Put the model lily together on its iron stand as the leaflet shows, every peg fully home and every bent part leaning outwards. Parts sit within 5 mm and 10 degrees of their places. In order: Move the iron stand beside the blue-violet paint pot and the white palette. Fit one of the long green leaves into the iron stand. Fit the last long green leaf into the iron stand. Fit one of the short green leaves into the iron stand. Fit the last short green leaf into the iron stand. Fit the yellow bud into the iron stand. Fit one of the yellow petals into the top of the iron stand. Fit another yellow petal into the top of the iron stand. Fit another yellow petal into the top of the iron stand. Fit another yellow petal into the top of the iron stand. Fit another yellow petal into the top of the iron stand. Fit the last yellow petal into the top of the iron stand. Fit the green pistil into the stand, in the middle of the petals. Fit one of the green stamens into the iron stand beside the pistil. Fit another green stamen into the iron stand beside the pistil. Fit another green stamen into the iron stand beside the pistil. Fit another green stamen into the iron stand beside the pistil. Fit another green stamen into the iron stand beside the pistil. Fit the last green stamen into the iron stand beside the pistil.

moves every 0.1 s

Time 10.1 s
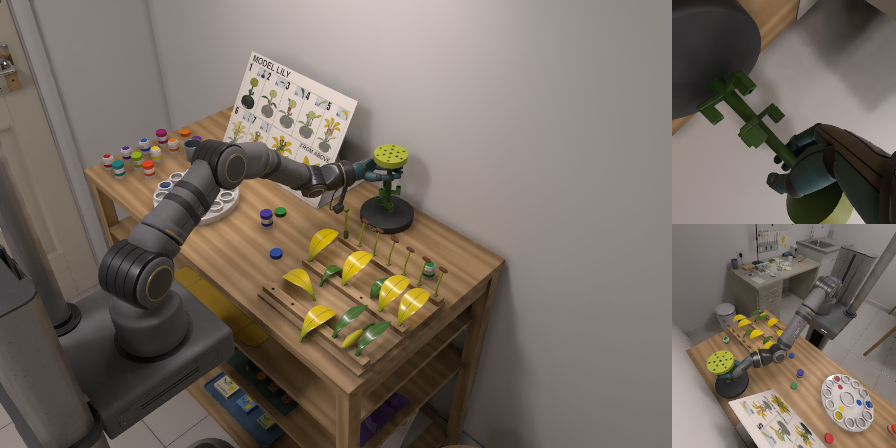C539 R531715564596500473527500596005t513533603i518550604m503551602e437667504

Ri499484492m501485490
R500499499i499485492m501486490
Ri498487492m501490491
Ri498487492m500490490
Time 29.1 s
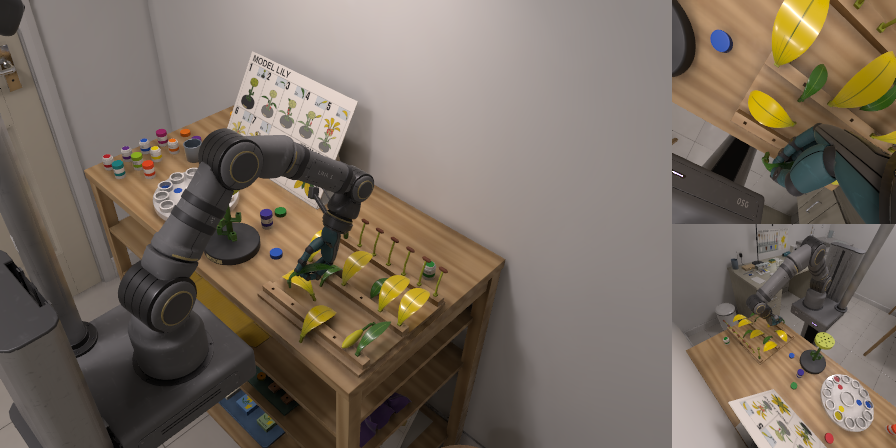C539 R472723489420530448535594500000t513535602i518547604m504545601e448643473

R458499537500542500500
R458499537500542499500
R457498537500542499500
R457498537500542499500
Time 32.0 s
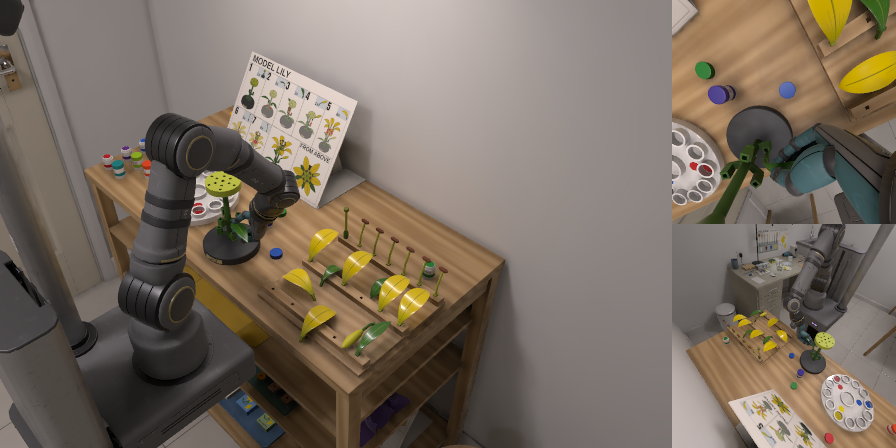C539 R436724528421531552521595476000t513535602i518547604m504545601e431630463

R499502503502501499500
hold
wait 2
R500500500
R500500500500500501500
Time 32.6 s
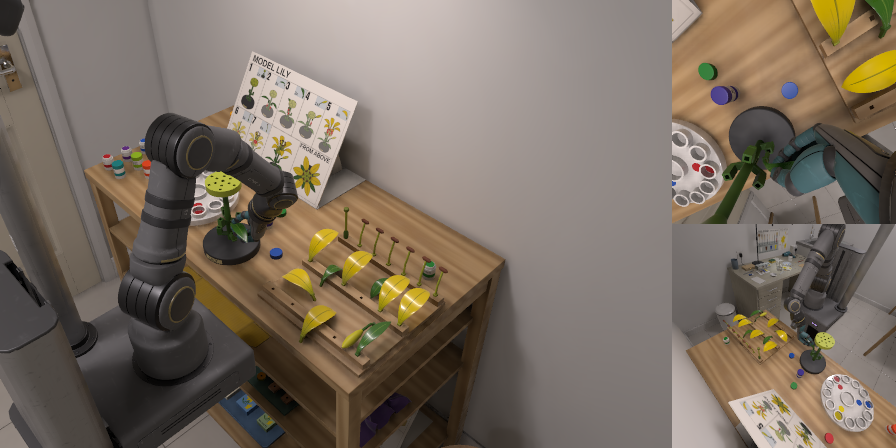C539 R435725528421531553522595477000t513535602i518547604m504545601e431630463

R500502500
R501503500
R501505500
R501505500
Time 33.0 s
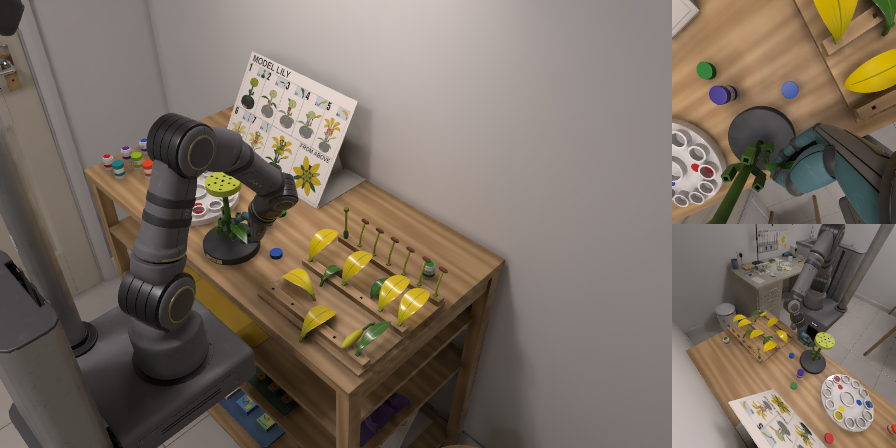C539 R435726528421531553521595477000t513535602i518547604m504545601e432630464

hold
hold
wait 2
R500502499
R500504499
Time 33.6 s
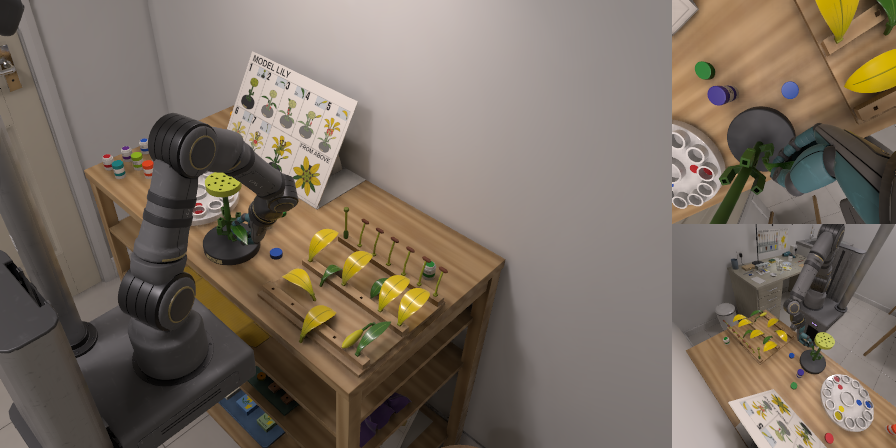C539 R435727528421531553521595477000t513535602i518547604m504545601e432630464

R500506499
R501507500
R501507500
R501506500
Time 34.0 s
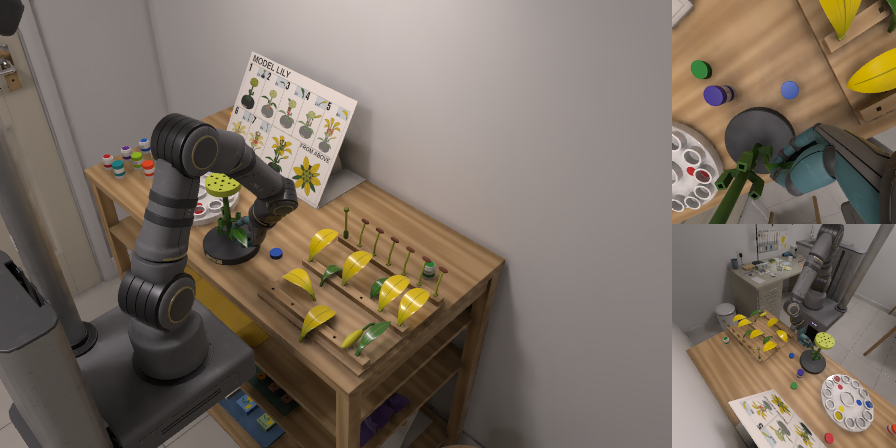C539 R435729528421531553521595477000t513535602i518547604m504545601e433631465

R501504500
hold
hold
hold
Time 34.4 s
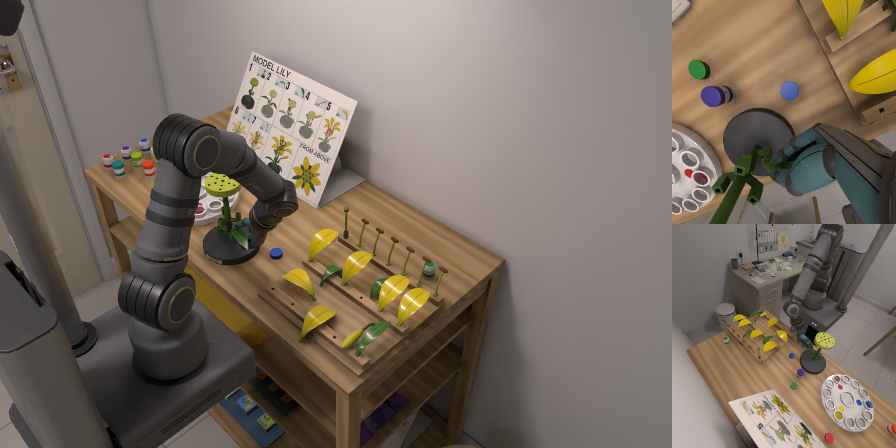C539 R435730528421531553521595477000t513535602i518547604m504545601e433632466

Rt501495500i499503500m500503500
Rt502495500
Ri499503500m501504500
Rt500494500i500503500m501504500
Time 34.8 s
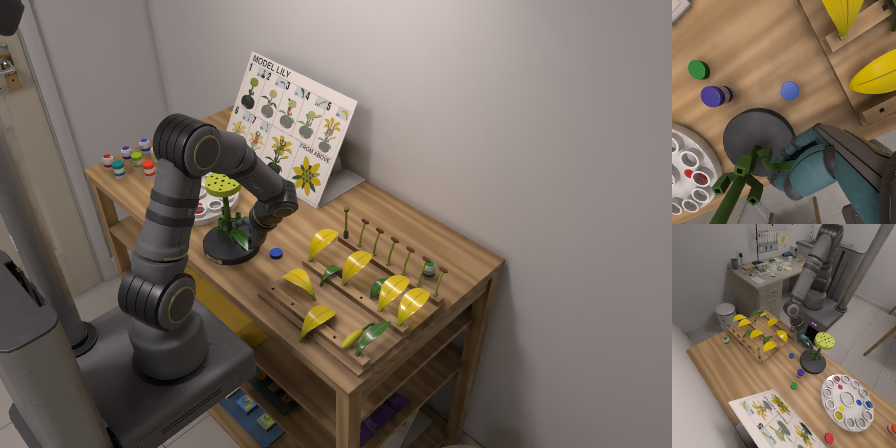C539 R435730528421531553521595477007t515530602i517550604m504549601e433632466

Rt499495501i501504500m500507503
Rt498496501i501505501m499504502
Rt499499501i501503501
Rt499499501i500500501m499500501
Rt499499501i500500501
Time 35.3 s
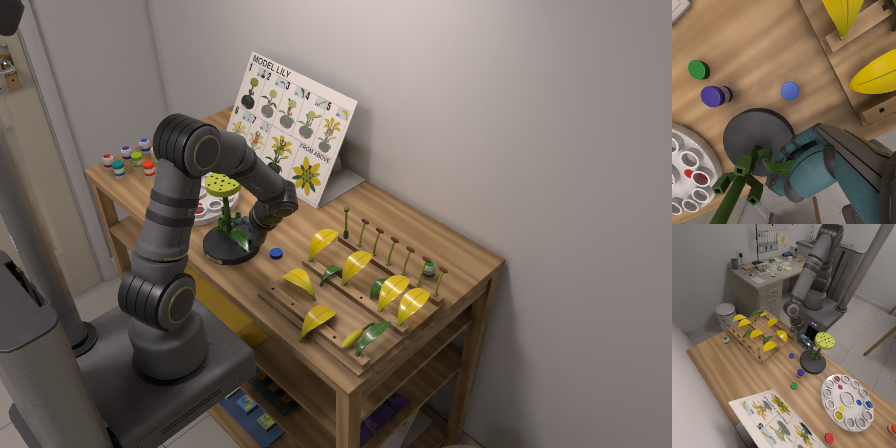C539 R435730528421531553521595477016t513525604i518554605m503554603e433632466

Rm500500501
Rm500500501
Rt500499500m500501501
Rm500501501
hold
R502500500
R509499504
R516497508
R521490510
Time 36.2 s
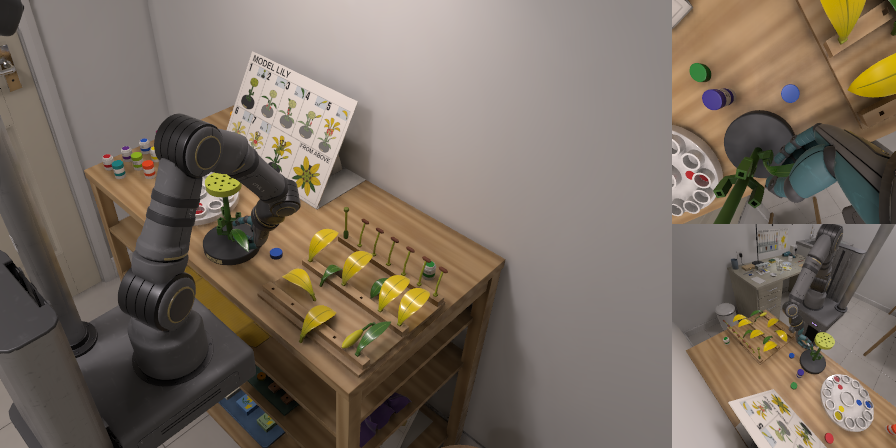C539 R437730529421531553521595477018t513524604i518555605m503555605e434632467

R522482509
R522473501501498500500
R524467491502496499500
R531471475503492499500
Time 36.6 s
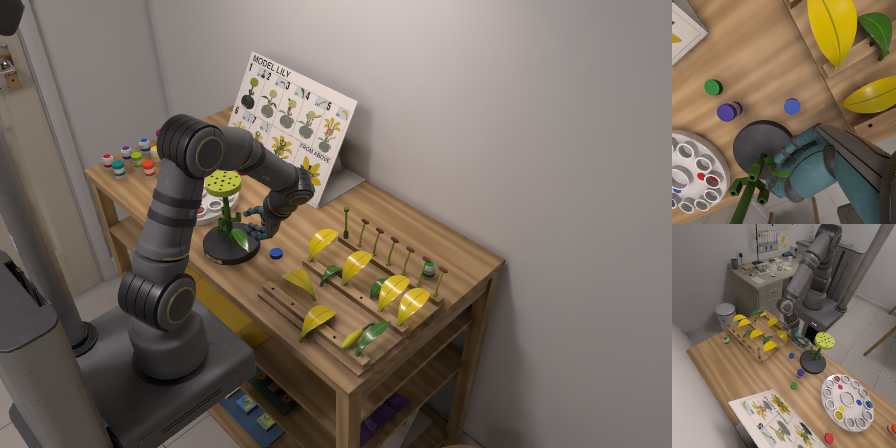C539 R444723530420530552522595478018t513524604i518555605m503555605e434632466

R539479461504488499500
R548489451505485498500
R553496445506483498500
R556500441506482498500
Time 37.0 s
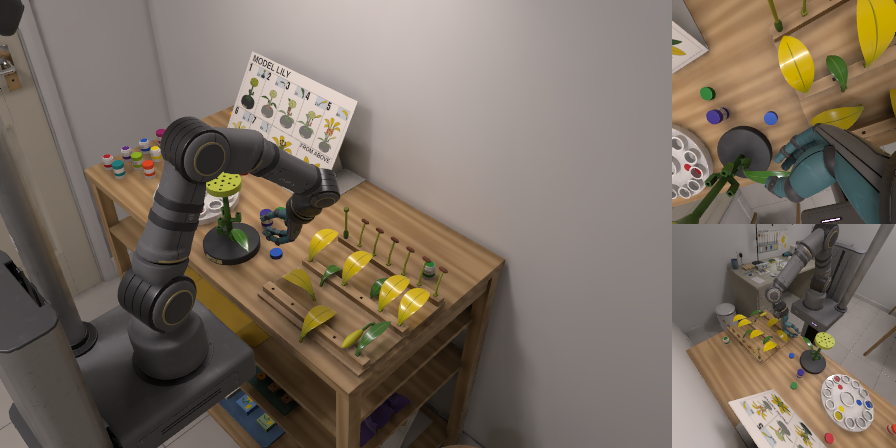C539 R457718517414530542526595486018t513524604i518555605m503555605e438631462

R557501439506482498500
R556501439506481498500
R556501439506481498500
R556501439506481498500
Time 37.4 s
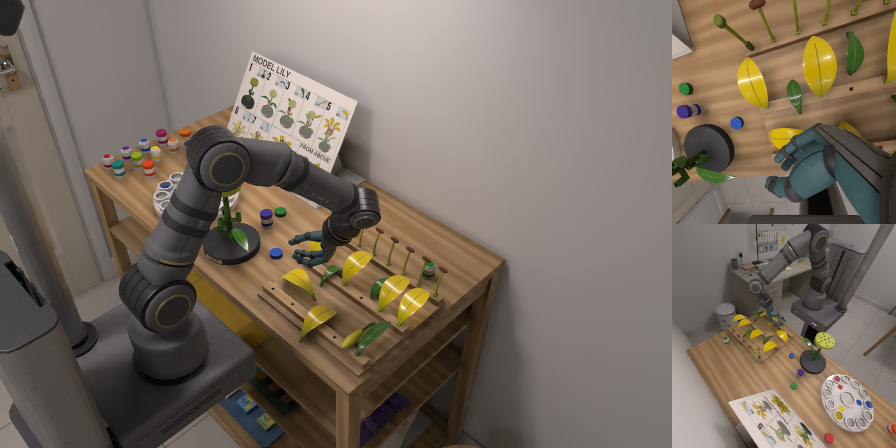C539 R474718497408530526530595498018t513524604i518555605m503555605e447635460

R556501439506482498500e535523497
R556501439506482498500
R555501439506482498500
R555502439506481498500
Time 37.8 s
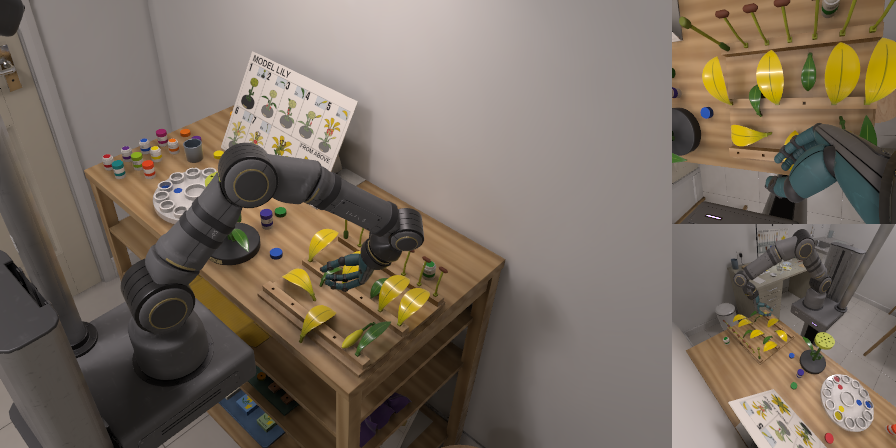C539 R491718478405531510532594510018t513524604i518555605m503555605e458643459

R554504440506482498500
R551508444506483498500
R547514448505484498500
R540519455504486498500
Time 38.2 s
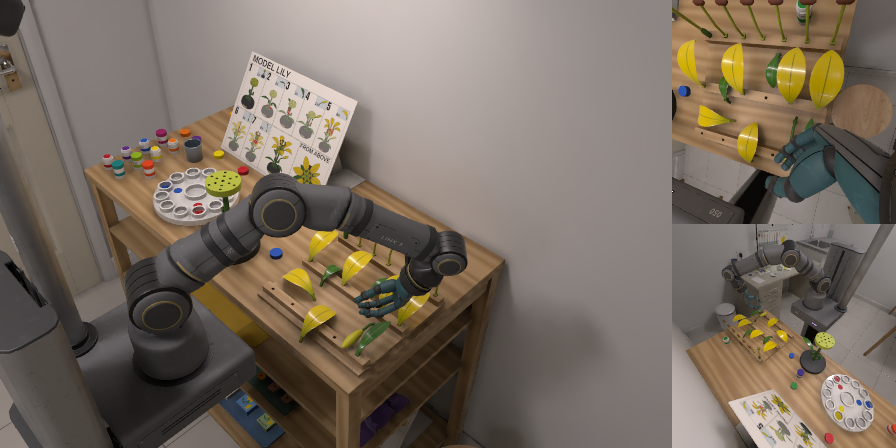C539 R507721459406533494531592522018t513524604i518555605m503555605e470654453

R532522464504489499500
R521518476503493499500
hold
hold
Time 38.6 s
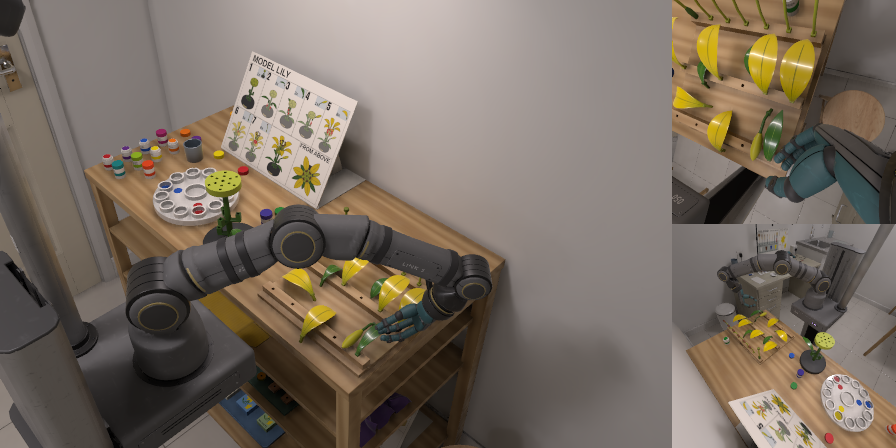C539 R516726449407534487529591529018t513524604i518555605m503555605e477665448

hold
hold
hold
R500511501499500500500
R499522502
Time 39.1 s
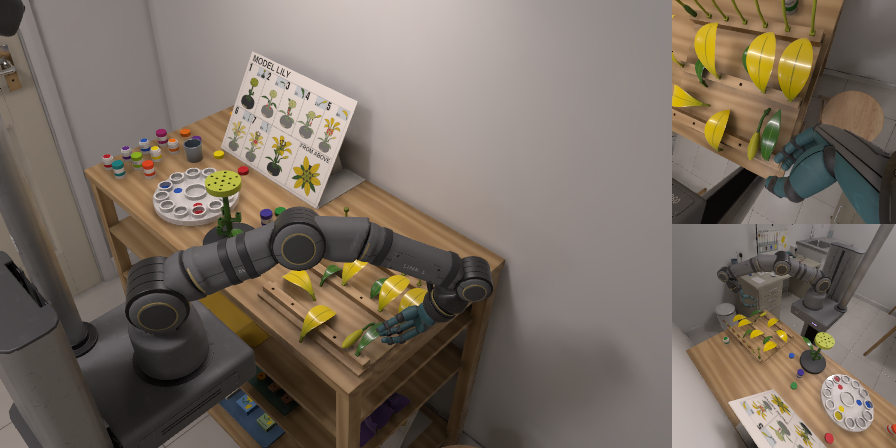C539 R516727449407535486530591529018t513524604i518555605m503555605e477666448

R497529503499499500500
R494529504
R490523505
R486516506
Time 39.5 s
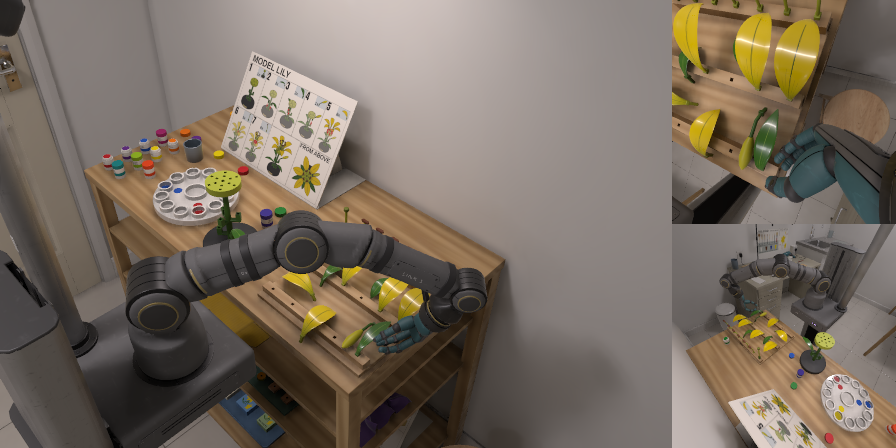C539 R514736450407534485529591528018t513524604i518555605m503555605e478668449

R484510506
R484506505
R486503505
R488502504
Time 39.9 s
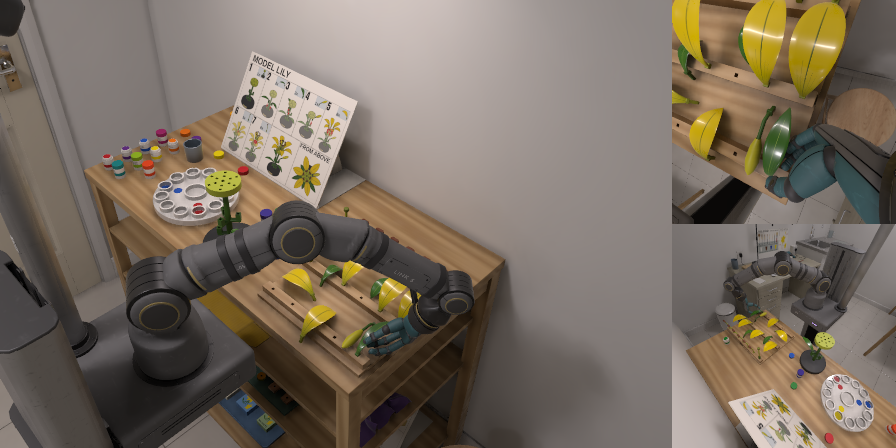C539 R510739451407534485529591528018t513524604i518555605m503555605e476664451

R492501503
hold
hold
hold
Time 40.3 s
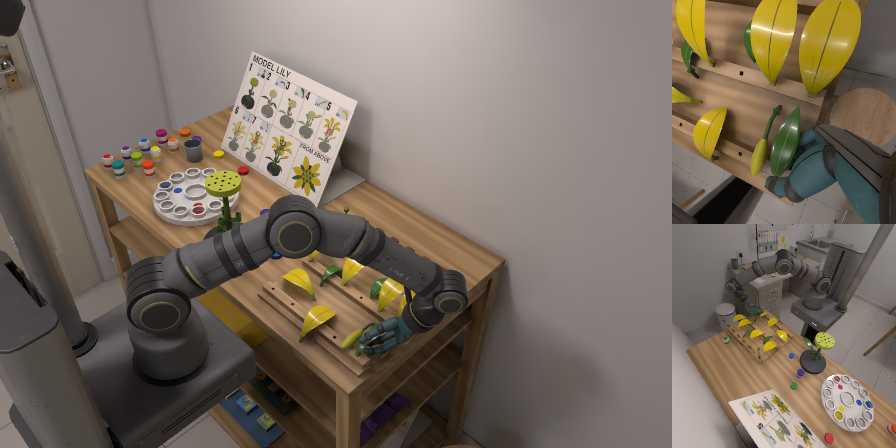C539 R507739452407534485529591528018t513524604i518555605m503555605e475663452

hold
Rt499505500i501495499m500495499
Rt501511498i501493498m500493497
Rt501511497i500493498m500493497
Rt502511497i499493498m500493497
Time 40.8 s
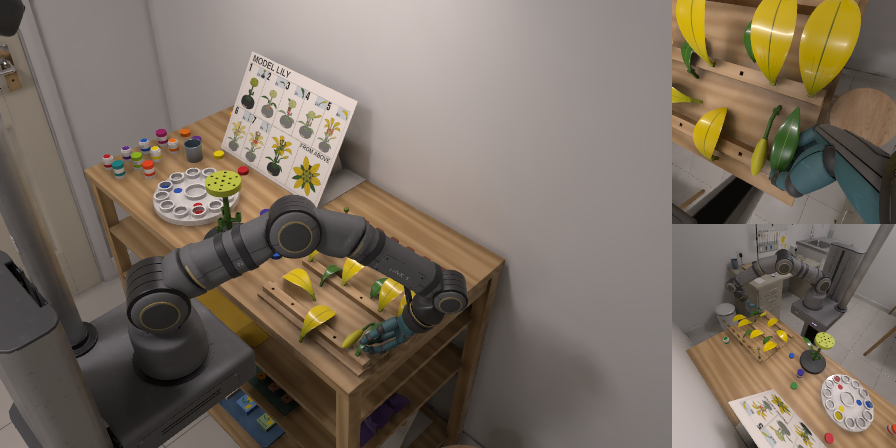C539 R508739452407534485529591528002t513533602i518548604m503548602e475663452

Rt501509497i499493497m500494496
Rt501509497i499493497m501494496
Rt501510496
Rm501496498
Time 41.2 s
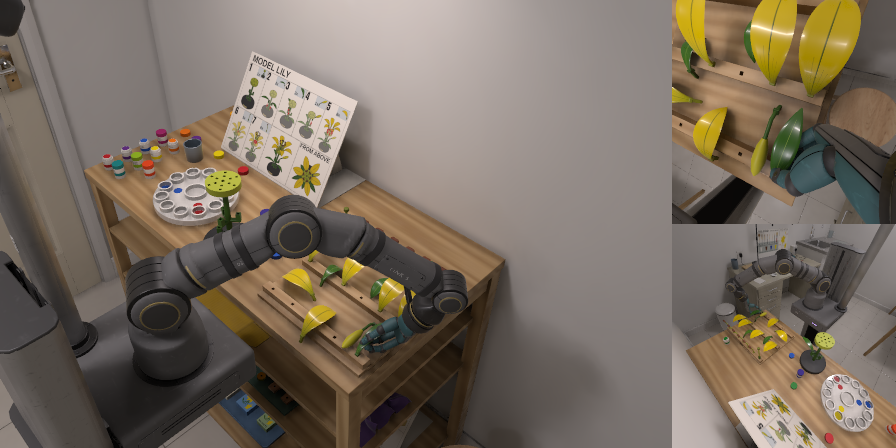C539 R508739452407534485529591528000t513534603i518546603m504545600e475663452

hold
Rm500497499
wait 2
R499491500501500499500
R498482500502500499500
R495471502503498499500
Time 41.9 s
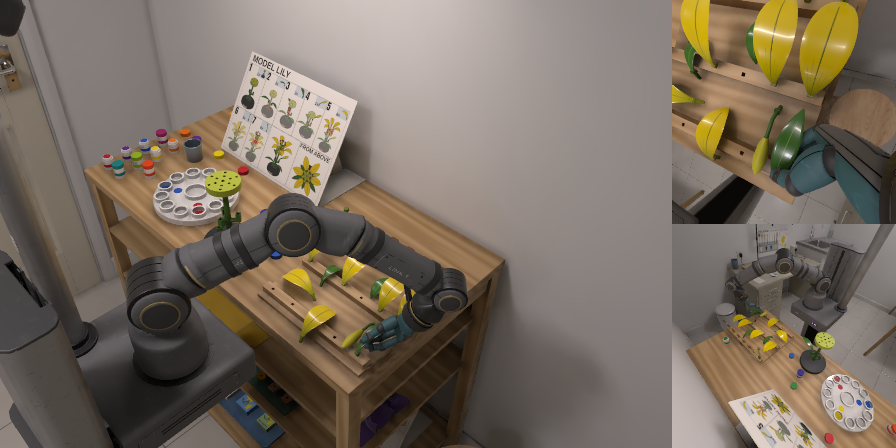C539 R507737452408535485530591529000t514534602i518546603m504545600e474661452

R489466506503495500500
R477464514503489499500
R464465522504482499500
R450470531505475499500
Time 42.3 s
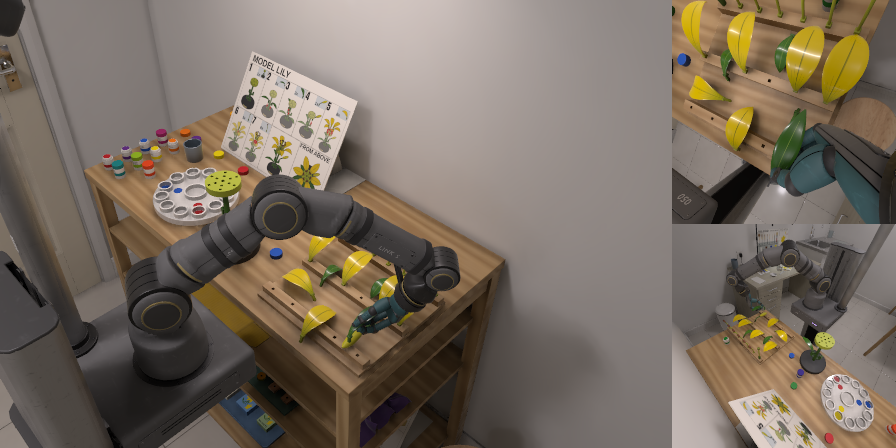C539 R502727455410537478528589535000t514534602i518546603m504545600e468651453

R440476536506470499500
R434482541506466499500
R430485543506464500500
R429486544506463501500
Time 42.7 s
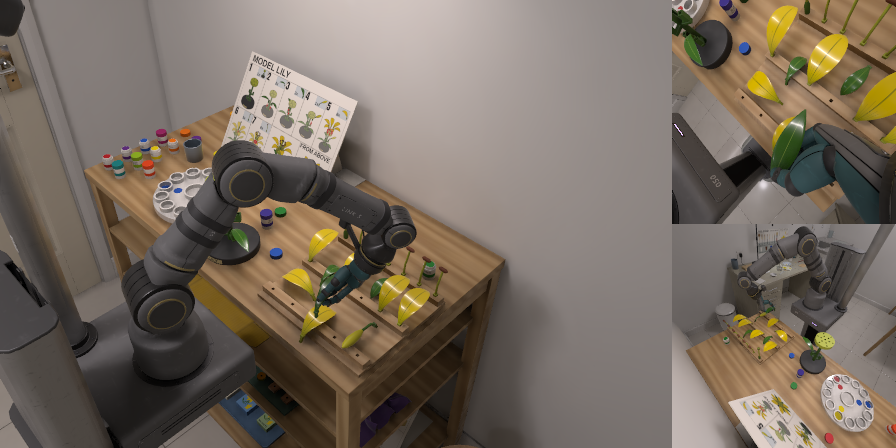C539 R483720467422541452516586548000t514534602i518546603m504545600e453638457

R429485544506462503500
R430482544506462504500
R430479544505462506500
R431476543505462508500
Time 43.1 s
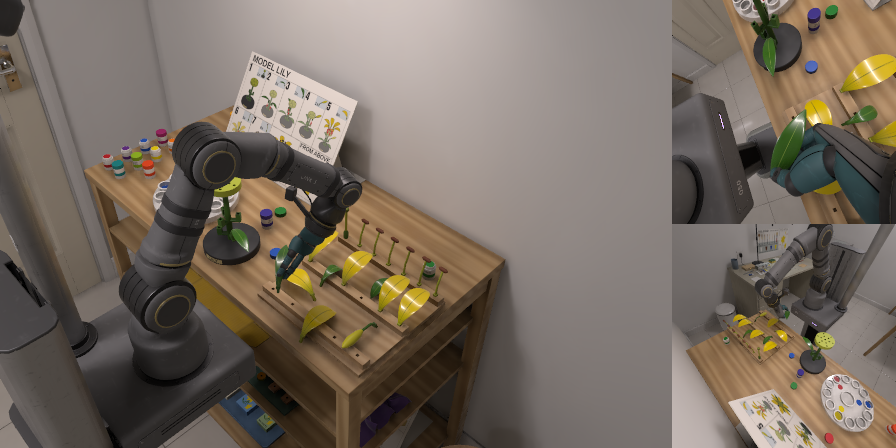C539 R463715480446543427492583555000t514534602i518546603m504545600e440631459

R432474543505462510500
R434472543505462512500
R435471544505462513500
R436471545506462513500
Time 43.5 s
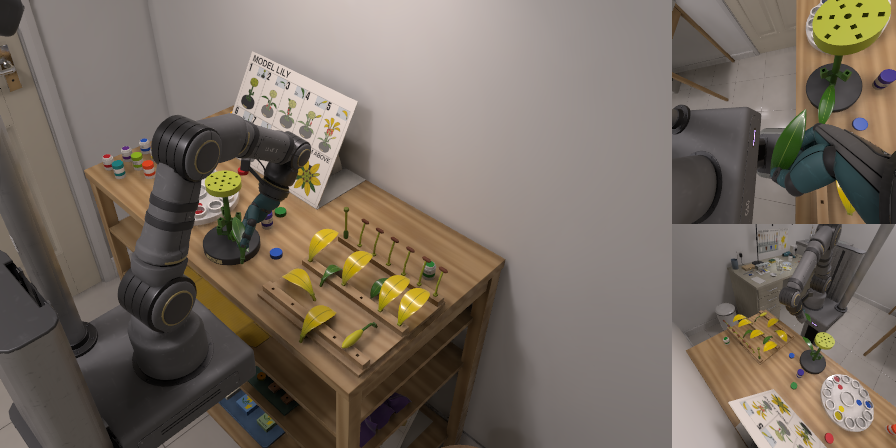C539 R443707494475543413461578549000t514534602i518546603m504545600e433630462

R438473546507462513500
R440478548507462510500
R443486550508462507500
R448497552508463501500e482521540
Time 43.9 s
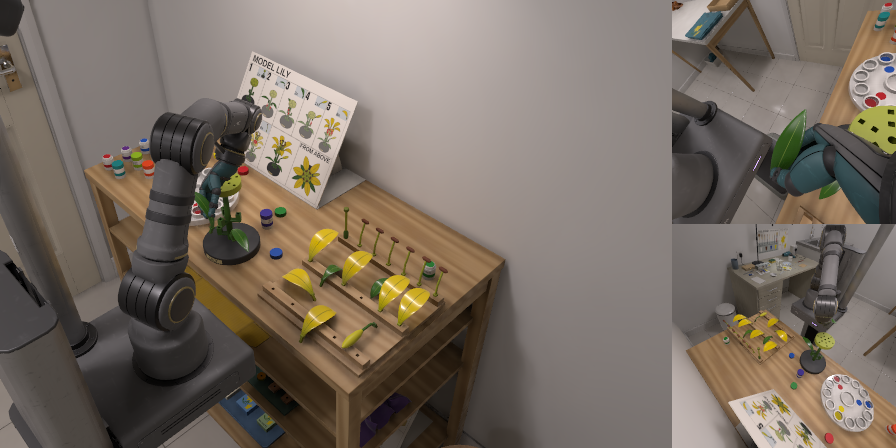C539 R425700509507548413435569533000t514534602i518546603m504545600e430633470

R454509553509464496500
R462523553509465488500
R470534551508468482500
R478542547506471478500
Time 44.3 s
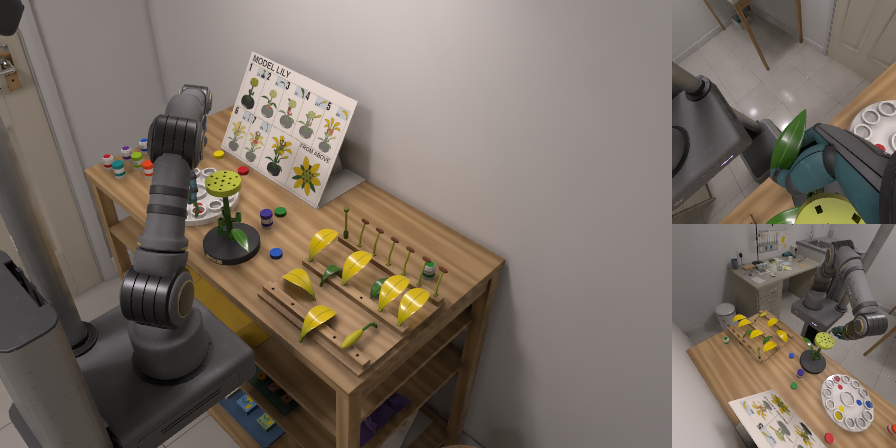C539 R413705526543553427433573513000t514534602i518546603m504545600e423642484

R485547541504475476500
R491549534503479478500
R494546526502483481500
R498533517501489487500
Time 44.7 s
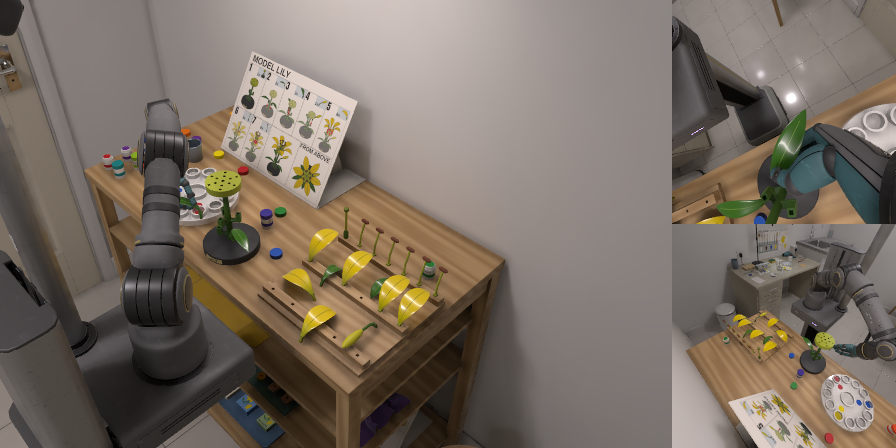C539 R410719538570541442450587500000t514534602i518546603m504545600e412657495

hold
R502508503
R502502500501499499500
hold
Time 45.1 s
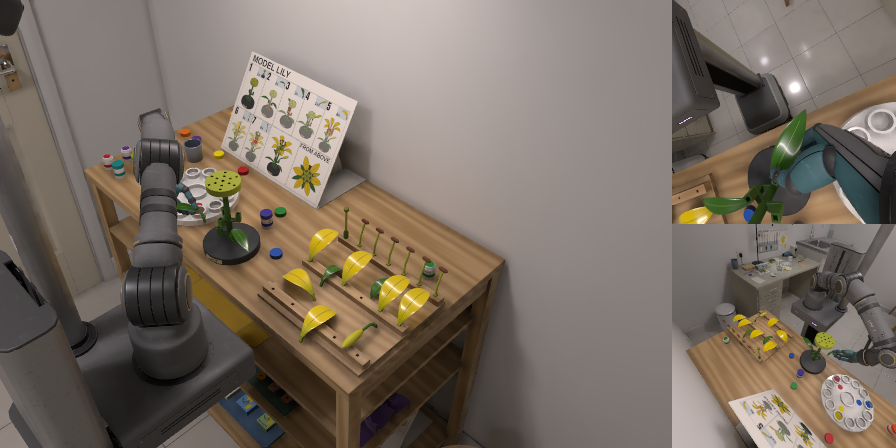C539 R410723541576536446455589498000t514534602i518546603m504545600e409661498

hold
R509501499502498501500
R516501498503497503500
R521502498504496504500
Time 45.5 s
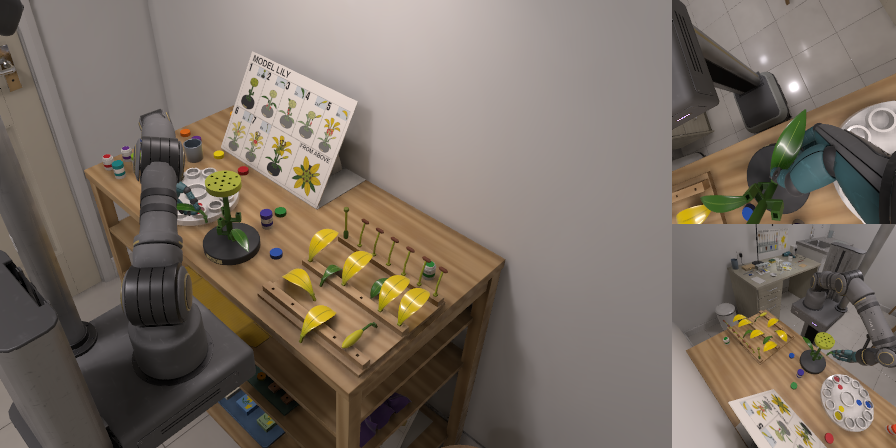C539 R412724541576538447455589499000t514534602i518546603m504545600e411659497

R521502497504496504500
R518503498503496503500
R514503498502497503500
R509503499
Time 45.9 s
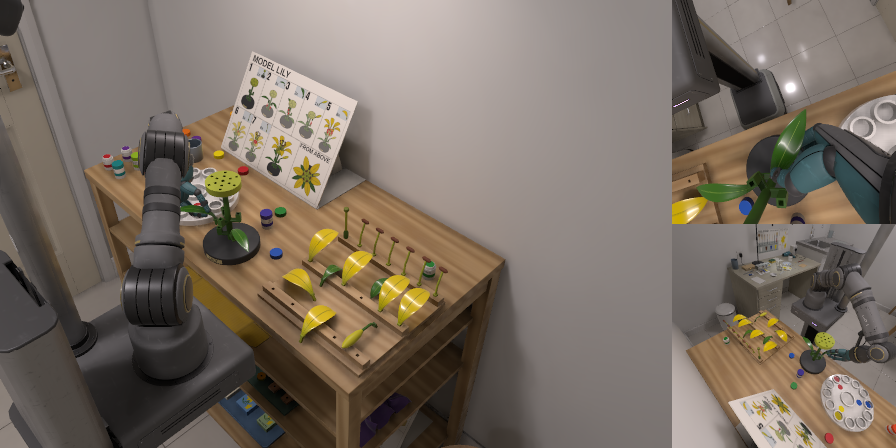C539 R417725540577542452452588500000t514534602i518546603m504545600e414655495

hold
hold
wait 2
R501499500500501500500
R502500500
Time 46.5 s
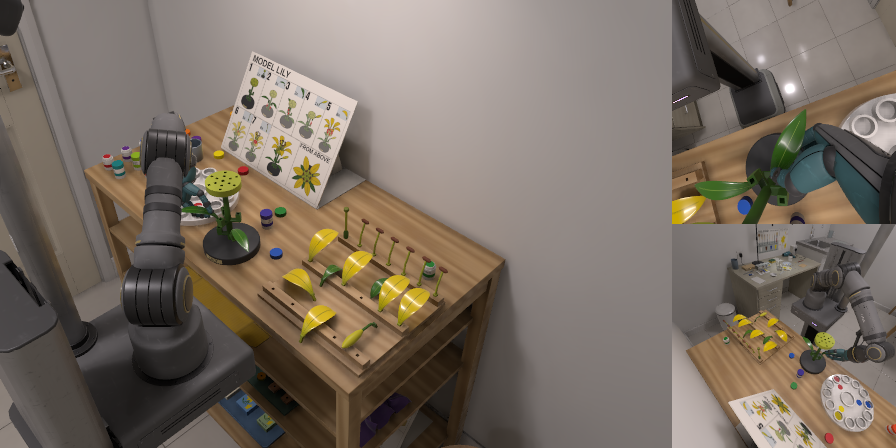C539 R418725540577543453451587500000t514534602i518546603m504545600e415655494

R502501499
R501503499
R501504499
R501505500
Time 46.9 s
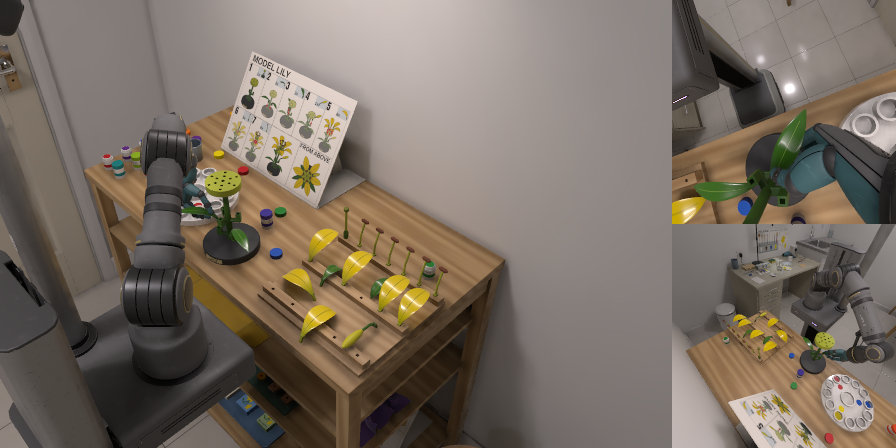C539 R418726540576543452451587500000t514534602i518546603m504545600e415655495

hold
hold
hold
R501500499
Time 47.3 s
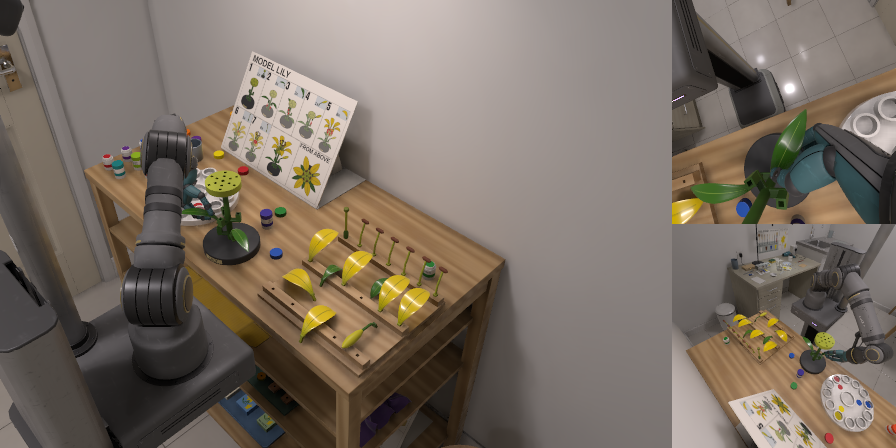C539 R419727540576543452451587500000t514534602i518546603m504545600e415655495

hold
hold
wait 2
R500501499
R500503499
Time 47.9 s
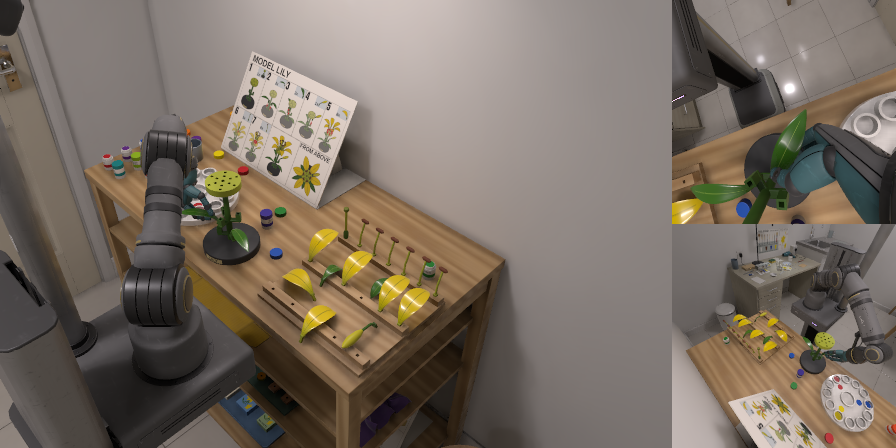C539 R419727540576543452451587500000t514534602i518546603m504545600e415655495

R501505500
R501506500
R501506500
R501506499
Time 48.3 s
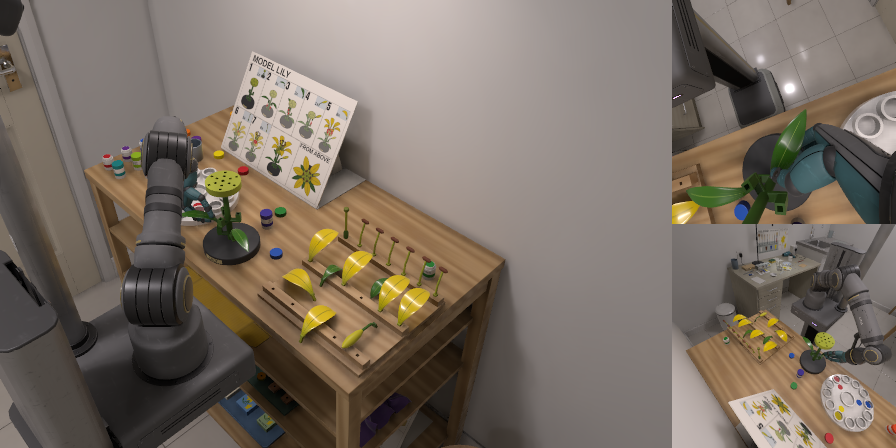C539 R418729540576543452451587500000t514534602i518546603m504545600e415656495

hold
R501503499
hold
R501500500
